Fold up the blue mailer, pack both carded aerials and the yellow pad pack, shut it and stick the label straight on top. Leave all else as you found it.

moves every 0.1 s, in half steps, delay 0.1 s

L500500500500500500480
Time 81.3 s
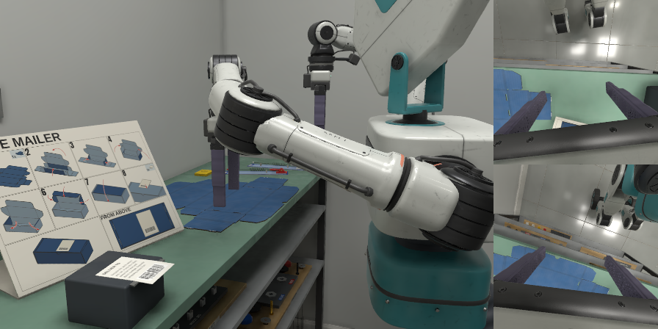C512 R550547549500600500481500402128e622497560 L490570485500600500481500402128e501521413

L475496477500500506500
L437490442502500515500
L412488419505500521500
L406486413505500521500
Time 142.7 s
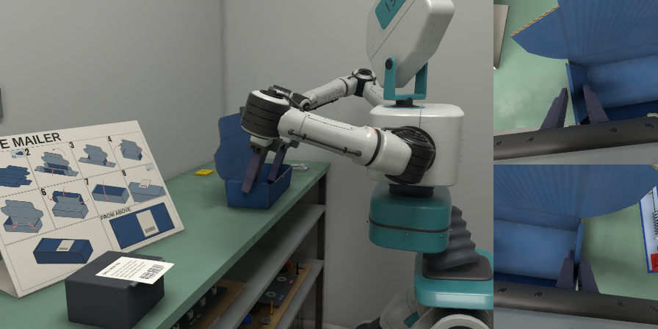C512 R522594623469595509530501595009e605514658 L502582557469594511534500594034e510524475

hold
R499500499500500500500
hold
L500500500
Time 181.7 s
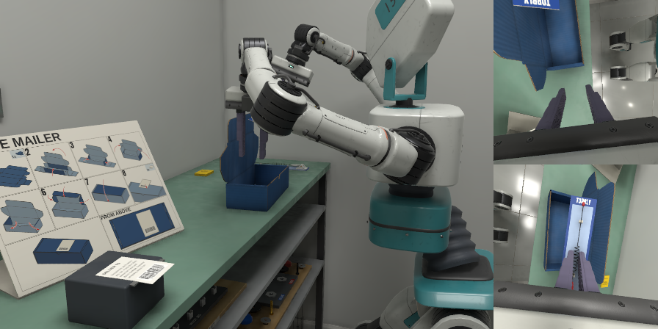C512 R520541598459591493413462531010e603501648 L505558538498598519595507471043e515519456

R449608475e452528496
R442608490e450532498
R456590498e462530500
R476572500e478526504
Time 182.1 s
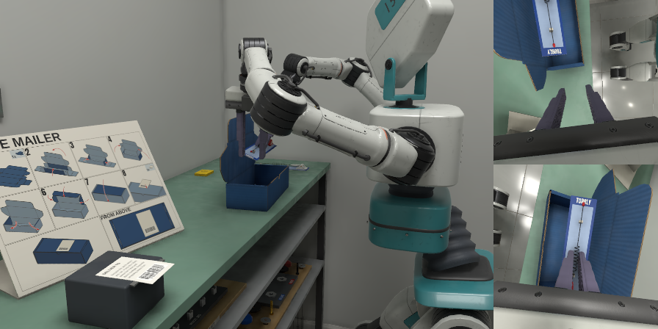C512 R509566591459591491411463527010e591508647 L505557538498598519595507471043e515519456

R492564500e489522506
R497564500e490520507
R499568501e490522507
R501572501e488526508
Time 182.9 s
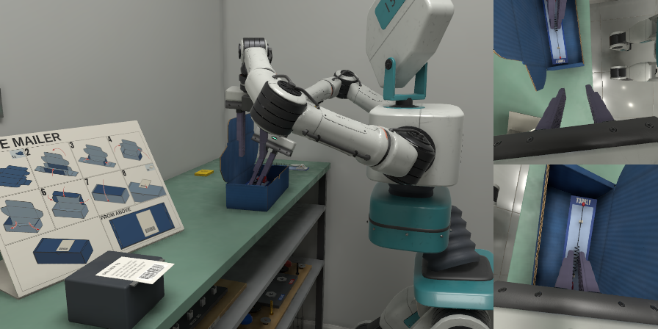C512 R507592591459591491411463528010e587516649 L505557538498598519595507471043e515519456

R500510500
hold
R503506500
hold
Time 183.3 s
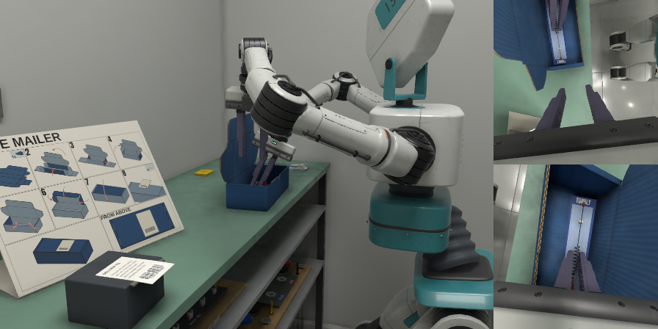C512 R507595591459591491412462528021e586517649 L505557538498598519595507471043e515519456

hold
R500496500
R506472503
R511442502
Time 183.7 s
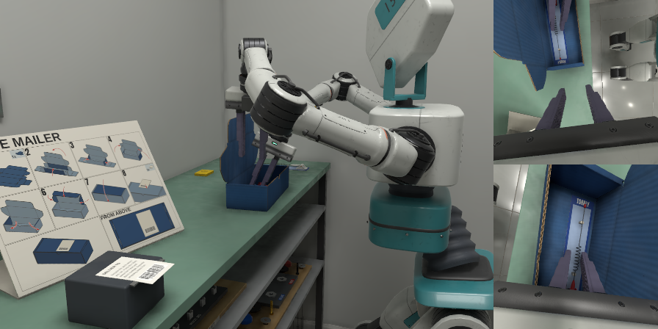C512 R507594591459591491411463528021e586517649 L504558538498598519595507471043e515519456

R519416503
R527402506499502499523e538462503
R547402519496514499500e560462512
R568414538491530498500
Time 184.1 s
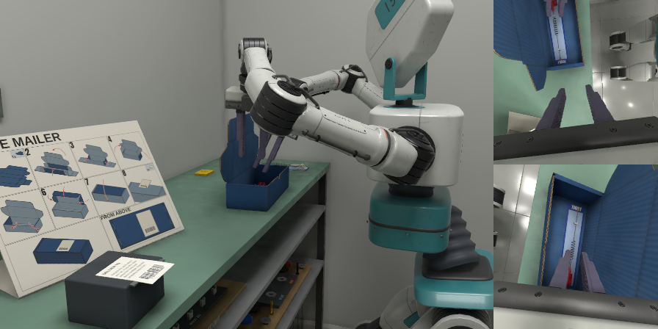C512 R512575592459591491412463530021e593511650 L504558538498598519595507471043e515519456

R573440562484552496500
R566460582480572495500
R546476597477582492500e572506525
R527486606477584492500e556510519
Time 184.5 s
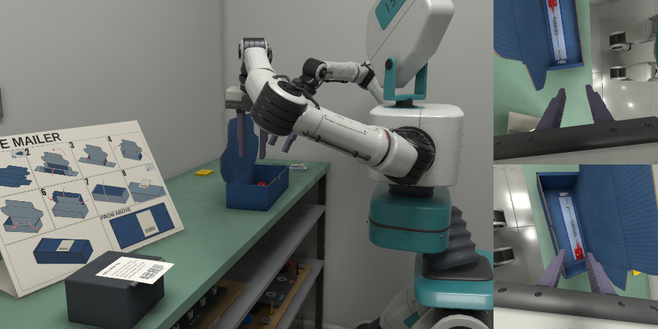C512 R528562610458591499439473574044e615509657 L505557538498598519595507471043e515519456

R499488610477584492500e529508510
R469482610481574494500
R441472603495528493500
R422464597507484493500
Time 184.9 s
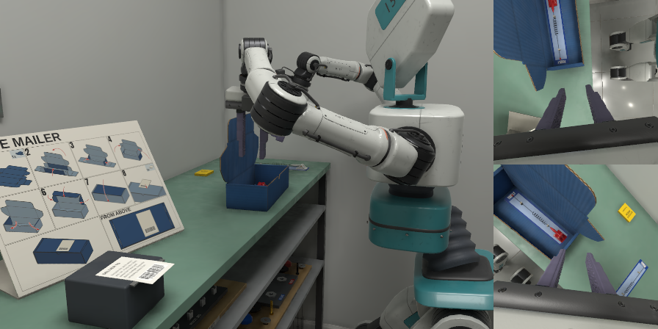C512 R525558630463593505479486597044e618510659 L505557538498598519595507471043e515520456

R433464599510480493500
R460472602504498493500e463492485
R505486610497524494500e499500499
R546502618494544495500e529512516
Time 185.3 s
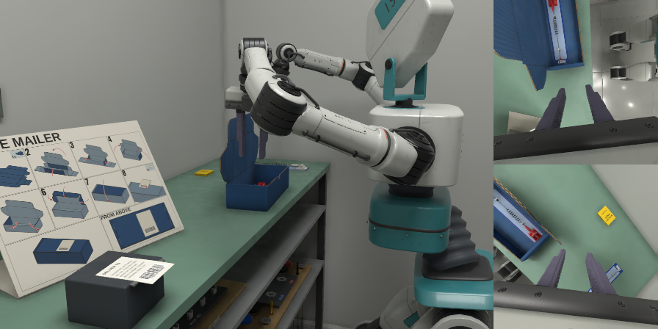C512 R514551652469595504471486595044e608509656 L504557538498598519595507471043e515519456

R579522624491552495500e555526529
R594538619488554495500e565534533
R592556609488554495500e562540530
R580570599490550493500
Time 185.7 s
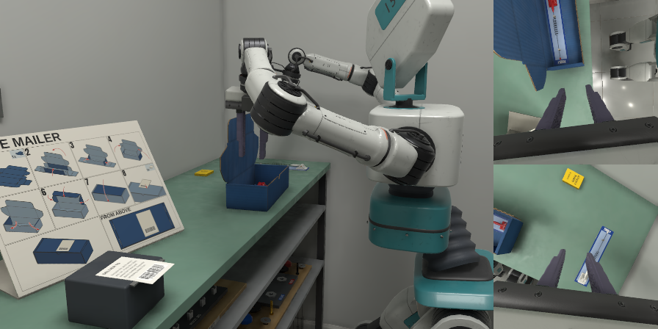C512 R532557678474596507510495599044e618514661 L505557538498598519595507471043e515520456

R547584582493540493500
R511596565494530495500
R474608546497516497500
R449606532
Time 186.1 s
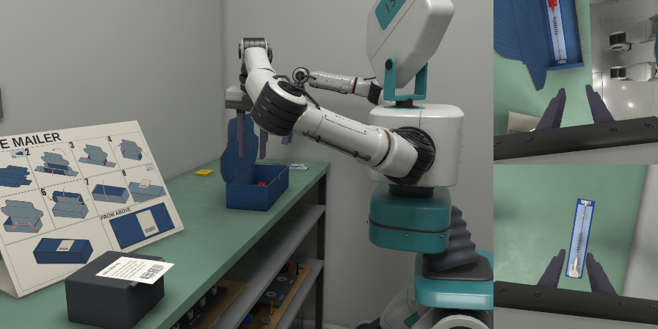C512 R539580696481598507537501593044e622525665 L505557538498598519595507471043e515520456

R460566514
R483522504
R496498499501500501500
R499498499
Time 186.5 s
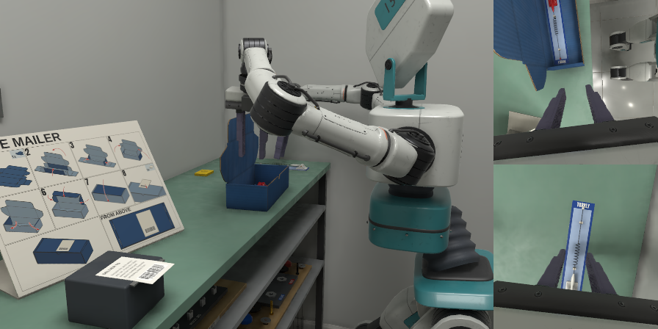C512 R534589698481598507537500593044e617527665 L505557538498598519595507471043e515520457

R497502500
R497522503
R496540507
R496540507
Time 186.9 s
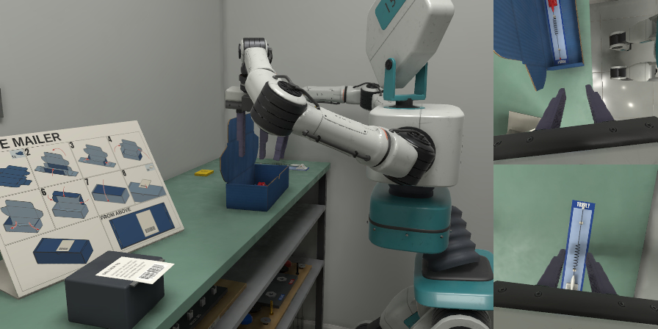C512 R533593698481598508537500593044e616529666 L505557538498598519595507471043e515520457

R499528504
R500516500
R501510499
hold
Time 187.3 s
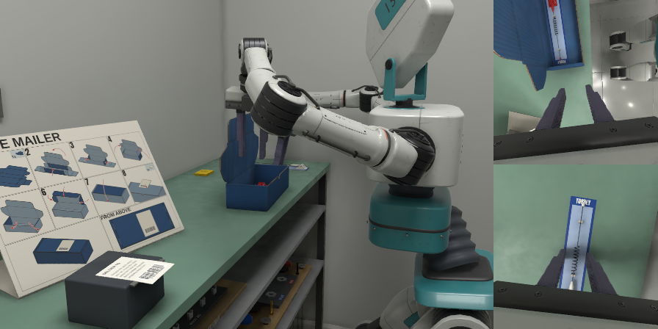C512 R533598699481598508537500593044e616530666 L505558538498598519595507471043e515520457

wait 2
R500500500500500500460
R500500500500500500460
R500500500500500500460
R500500500500500500460
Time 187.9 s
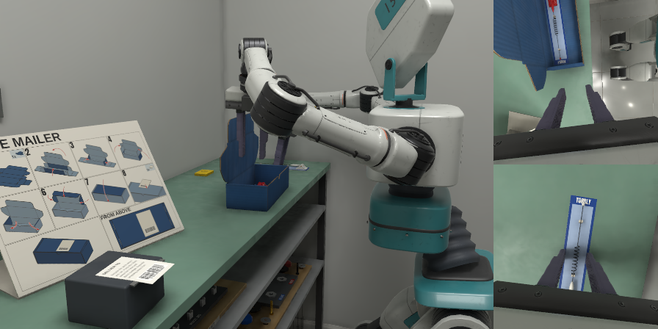C512 R533598699481598508537500593032e616530666 L505558538498598519595507471043e515520457

R500500500500500500479
hold
R500492500
R500480500
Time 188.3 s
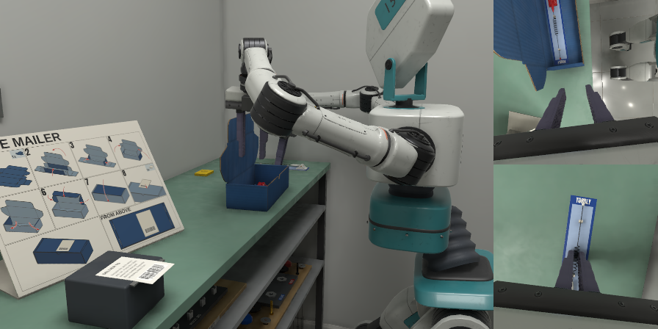C512 R533598699481598508537500593010e616530666 L505558538498598519595507471043e515520457

R497458500
R500438500
R500444500
R500472500
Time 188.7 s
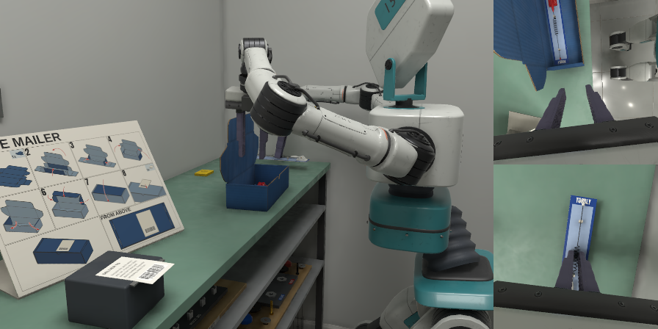C512 R533586699481598508537500593010e616527665 L505557538498598519595507471043e515520457

hold
hold
hold
R516444501500498500500
R530388500500496500500
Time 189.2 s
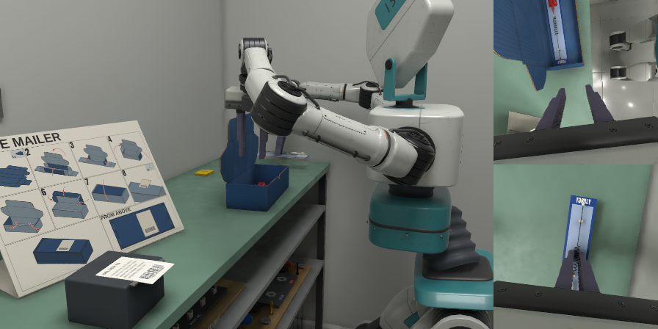C512 R534585699481598508537500593010e616525665 L505558538498598519595507471043e515520456

R527368492500494500500
R512380481501490499500
R487392461501478499500
R468402440501468499500
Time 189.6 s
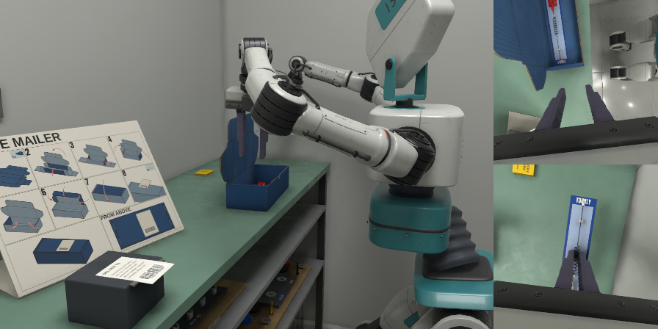C512 R538557696480598507531500595010e614516661 L505558538498598519595507471043e515520457

R450416421503462500500
R440426409501462501500e443454456
R438434396501462501500
R442442386501460501500
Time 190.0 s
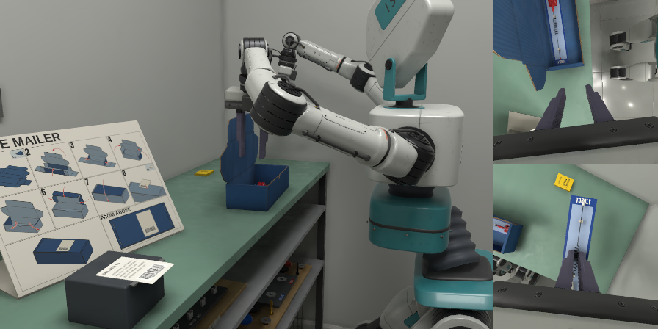C512 R526539678478598502503499600010e602506652 L505557538498598519595507471043e515519457

R454450379501450501500
R467458374501440501500
R482466372501436501500
R495474370501434501500
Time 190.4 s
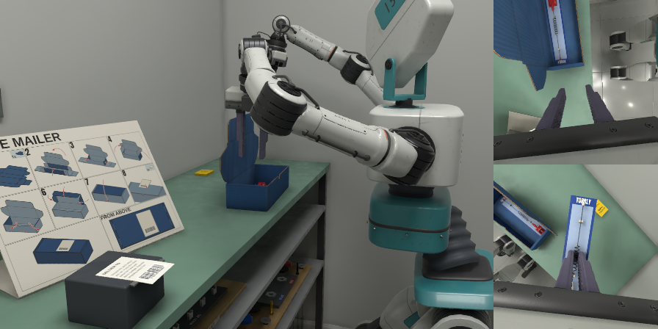C512 R517528651478597495463496593010e594502644 L505558538498598519595507471043e515519457

R503488370501434501500e495486485
R507502371501434501500
R513520373500440500500
R515538378500446500500
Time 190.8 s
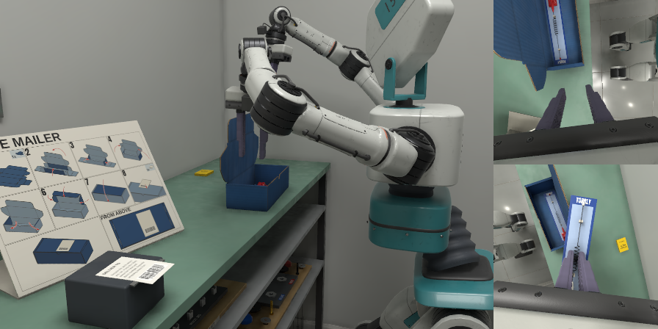C512 R517526626481597488426494567010e593500641 L505557538498598519595507471043e515519457

R511558385500454500500
R510576395500462500500e486518506
R506594413499474501500e488522510
R503608432497484500500e486530515
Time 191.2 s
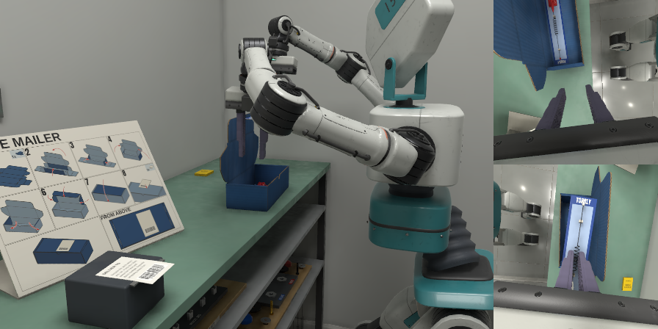C512 R519538600486598484407493537010e590502642 L505558538498598519595507471043e515519456

R498618452497492500500
R493620466
R491600483
R490574496
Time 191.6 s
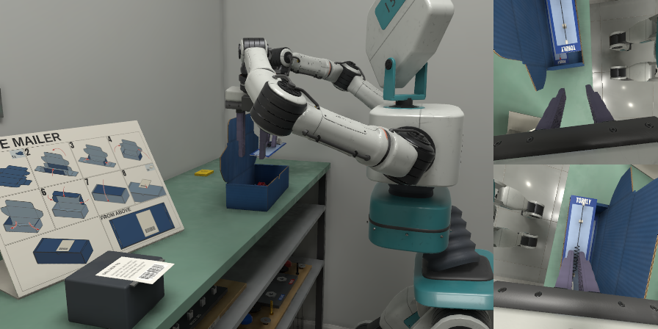C512 R518566588487598482405493529010e586512645 L505558538498598519595507471043e515519456

R493562502
R497562500
R500568500e493522507
R500572500e493522507
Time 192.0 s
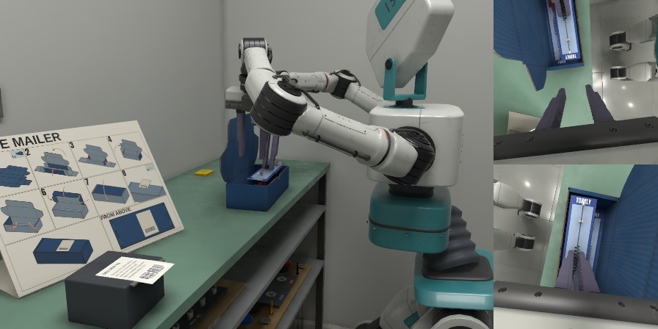C512 R517578588487598482405493530010e584516647 L505558538498598519595507471043e515519456

R500570500e492524506
R500562500e493522505
R501542501
R501522501500500500511
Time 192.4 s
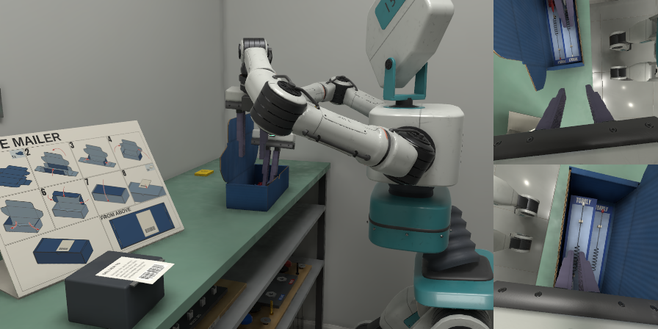C512 R517595588487598482405493530010e582522649 L504558538498598519595507471043e515520456

R500510500
hold
hold
hold
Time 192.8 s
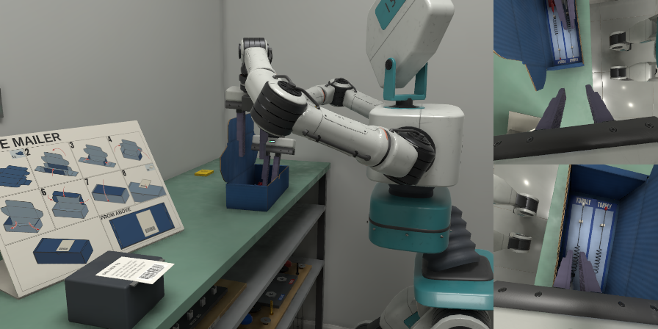C512 R517597588487598482405493530021e582522649 L505558538498598519595507471043e515520456

hold
R500496500
R500472500
R499442501
R496414507
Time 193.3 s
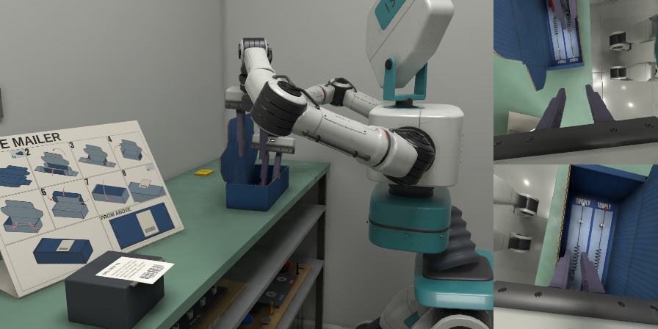C512 R517594588487598482405493530021e582521649 L504558538498598519595507471043e515520457

R495400514500500500540
R509400535497500503540
R524412560495500506540e561480531
R535442589492498512540
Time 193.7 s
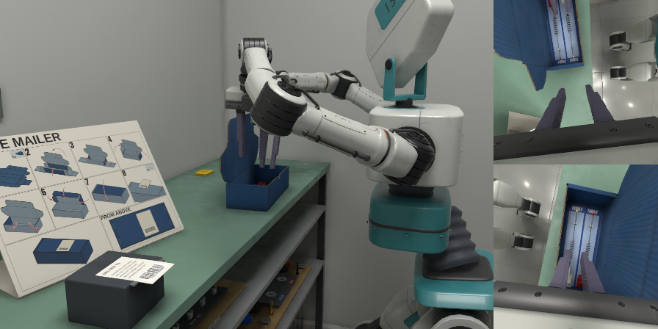C512 R517574592486597481405492530021e587515649 L504558538498598519595507471043e515520456

R537472610488500516540
R538496627485516513539
R538508633485536511500
R535512630485556505500e608544534
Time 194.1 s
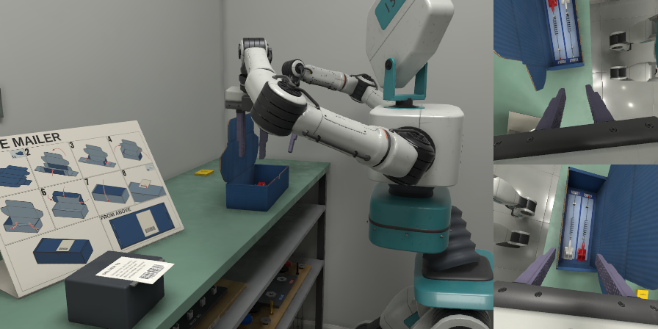C512 R527566619473592473409484539097e616525665 L505558538498598519595507471043e515520456

R531512629484572499500
R520512619484578496500
R510514607484578496500
R492512591487580502500
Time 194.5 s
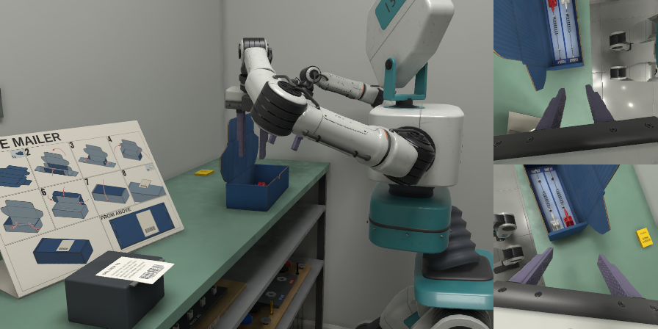C512 R533569646459589480443492582097e632533668 L505557538498598519595507471043e515520456

R476510576492580509500
R457506556495580512500
R436504537495578512500e467476497
R412498516496568510500
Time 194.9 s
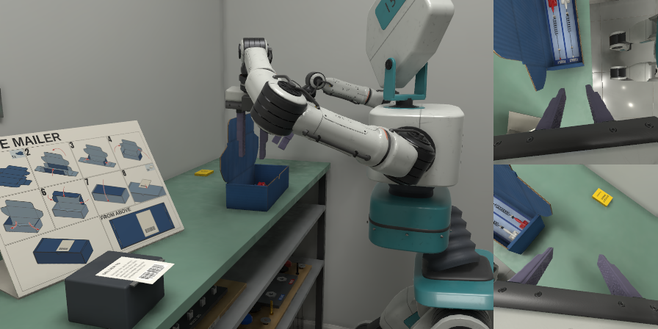C512 R527571661448585503501497600097e632533668 L505557538498598519595507471043e515519456

R392494499498554509500
R372492483497530506500
R357490469
R350492462501500501500e362470441
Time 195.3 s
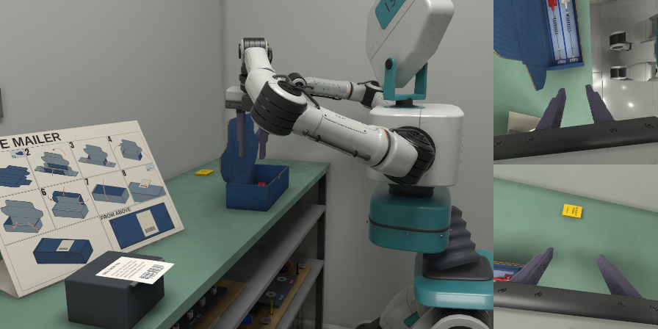C512 R506570662447583518532500595097e614525665 L505558538498598519595507471043e515519456

R351498464e361482426
R363508472
R380518485
R410536509
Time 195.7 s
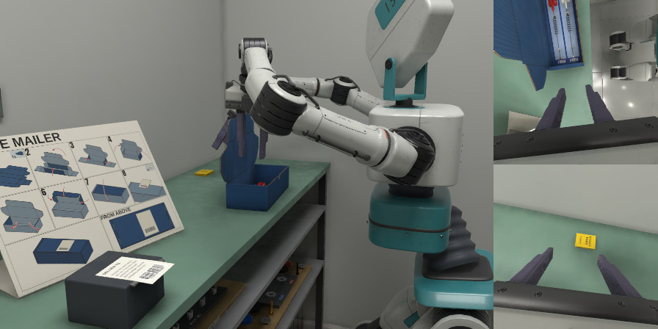C512 R474570655448584518533500594097e584522650 L504558538498598519595507471043e515519456

R439552534
R474572563
R500580576
R508552553
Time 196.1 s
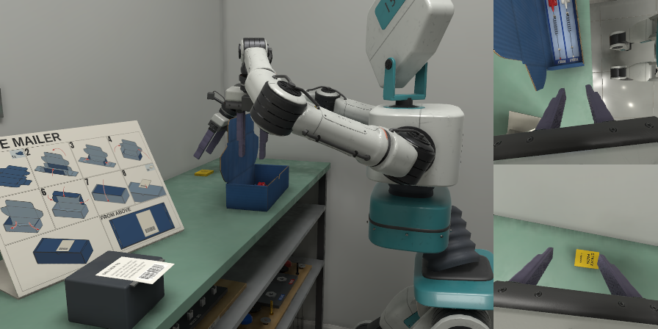C512 R461583665448583518533500594097e571534642 L504558538498598519595507471043e515519456

R502516518
hold
hold
R497520503
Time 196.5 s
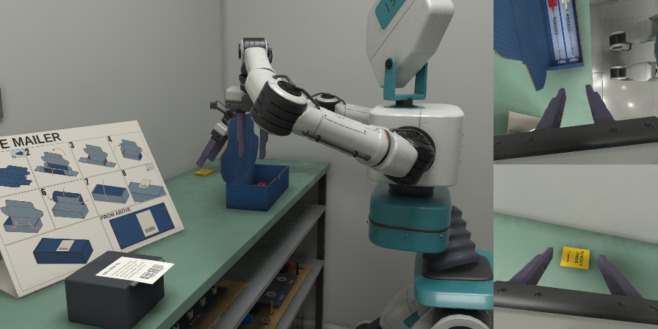C512 R462588670447583518532500595097e571535643 L505557538498598519595507471043e515519456

R496538504
R494540503
R499532501
R500520500
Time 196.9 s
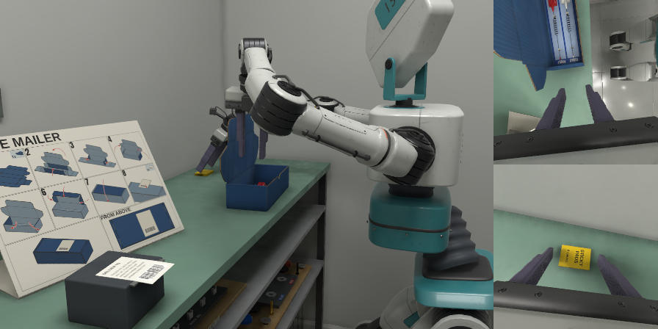C512 R461594671447583518532500595097e570539643 L505558538498598519595507471043e515519456

R500510500
R500504500
hold
R500500500500500500460
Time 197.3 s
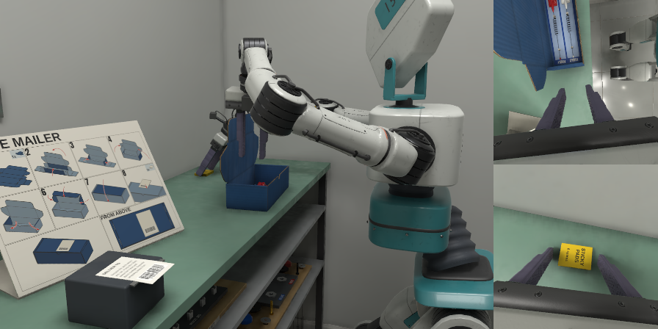C512 R461597670447583518532500595097e571540643 L505558538498598519595507471043e515519456

R500500500500502500460
R500500500500502500460
R500500500500500500500
R500500500500498500460
R500500500500500500477
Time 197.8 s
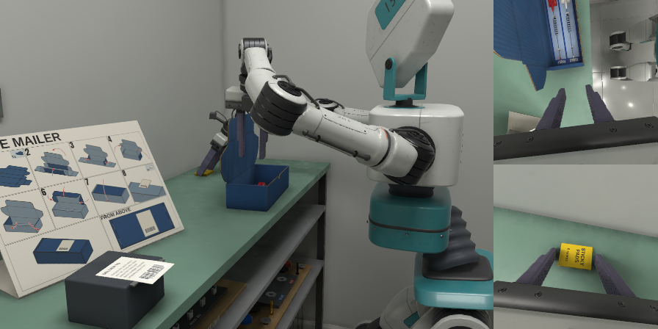C512 R461597670447583518533500594069e571540643 L505558538498598519595507471043e515519456

R500498500
R501486499
R504470498
R510448498
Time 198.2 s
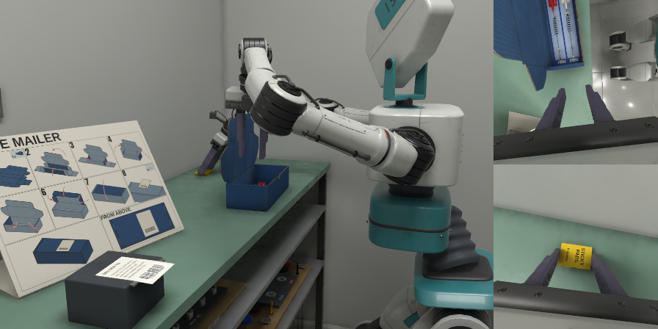C512 R461595670447583519533500594068e571538643 L505558538498598519595507471043e515519456

R511436497
R508458497
R501486499
hold
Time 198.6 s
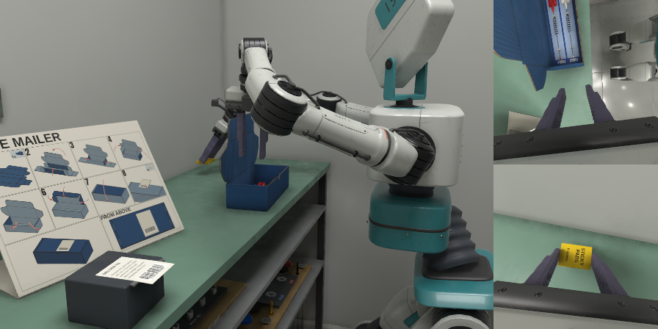C512 R463585670447583519533500594068e573534644 L505557538498598519595507471043e515519456

hold
R500458467
R506418440500498500500
R533418446
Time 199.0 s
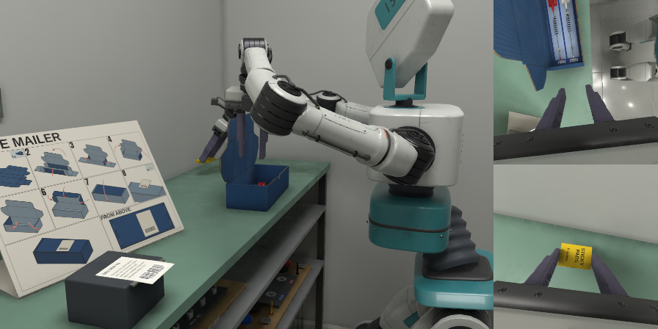C512 R463579665447583518533500594068e574529644 L504558538498598519595507471043e515519457

R561444469
R595472495e590466561
R622490506
R643504510
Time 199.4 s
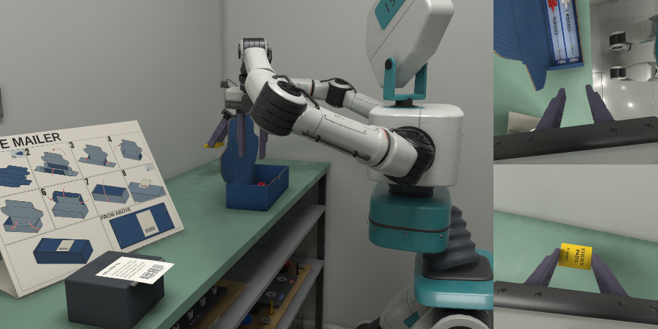C512 R479568660446582519532499595068e593522656 L504558538499598519595507471043e515519456

R655514512
R659520502
R658520485498498496500
R646514460
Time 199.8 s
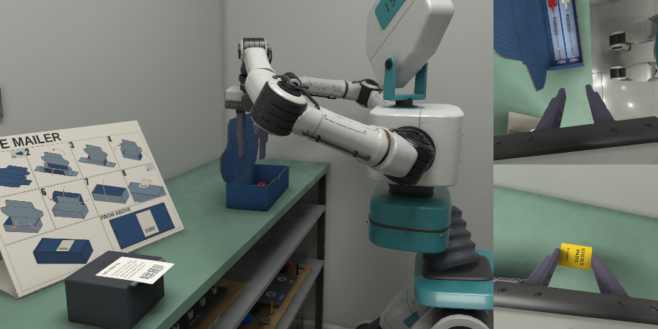C512 R512570660446582519532500595068e624529667 L505558538499598519595507471043e515520456

R626508437e591532508
R586506416e544504500
R540504398498498496500
R488502386
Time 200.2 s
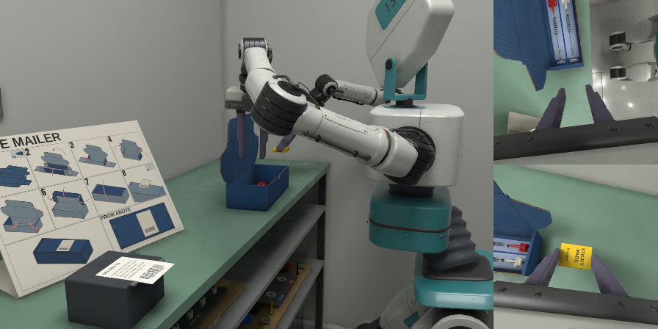C512 R534571647446582518532500595068e636532667 L505557538498598519595507471043e515519456

R453502380
R438502378e380428462
R438500381e382434448
R444506383499498501500e390446439
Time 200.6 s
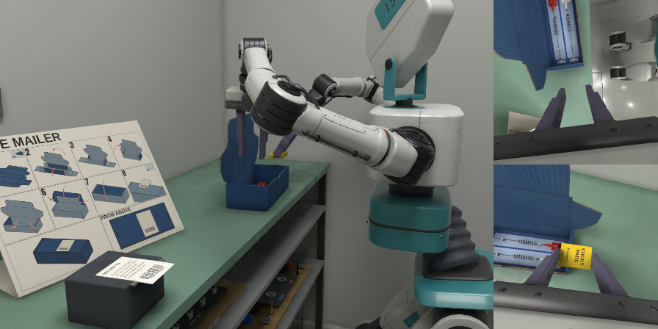C512 R525571618448583518531499595068e608515659 L504558538498598518595507471043e515519457

R450522386e395464436
R456546397e401486436
R461564410499498501500e410502439
R476568443
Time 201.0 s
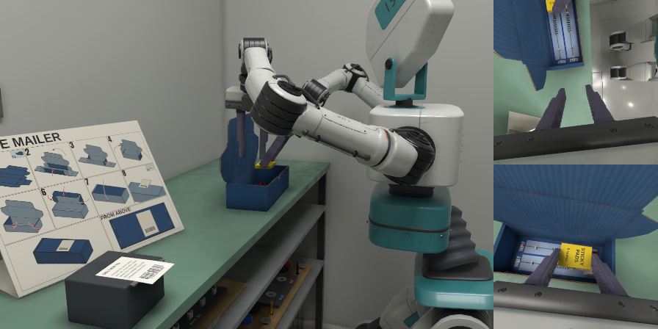C512 R515576597447583518531499595068e590510648 L505558538498598519595507471043e515519457

R491558478
R498544496
R500530500
R500518500
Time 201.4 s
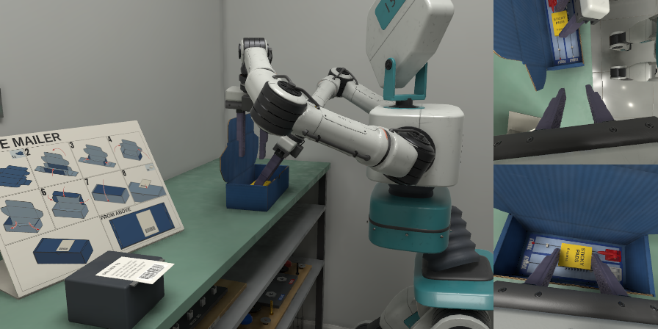C512 R512589589447583517530500595068e580514642 L505557538498598519595507471043e515519457

R501510501500500500514
R500506503
hold
hold
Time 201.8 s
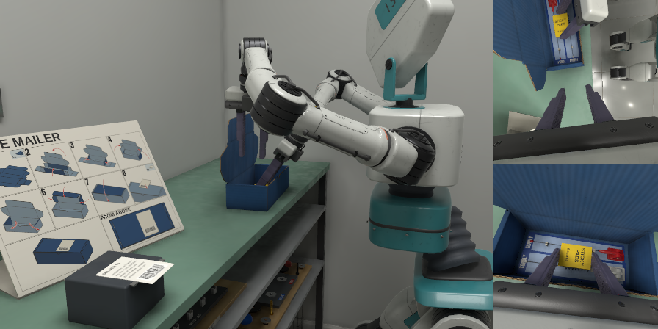C512 R512591589446583517530500595068e580515643 L505557538498598519595507471043e515519456

hold
R500498500
R501494499
R507470498
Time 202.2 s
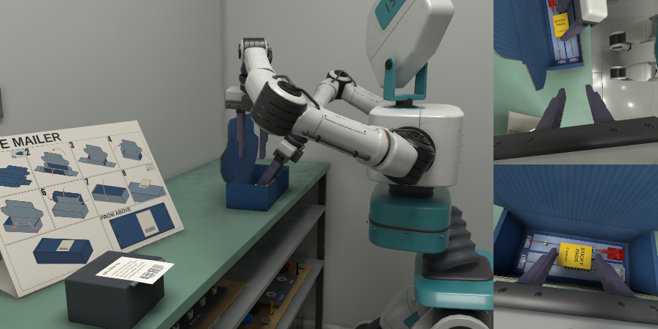C512 R512592589447583517530500595082e580515643 L505558538498598519595507471043e515520456

R514444497
R513428501e530464503
R509422511501498499462e537466507
R527424539503492494500e559480533
